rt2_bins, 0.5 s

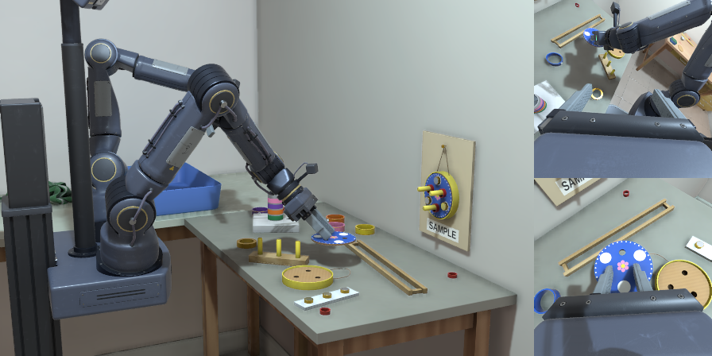R 540 -257 83, 57 -40 -72, -58 -82 0, 36. L 371 38 289, 2 -80 -60, -86 -32 40, 110. Base. Camera -172 -1765 579, 34 92 -21, 94 -35 -1

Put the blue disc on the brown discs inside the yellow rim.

0 70 99 134 128 127 65 179 128 128 128 128 128 128 0 128 128 128
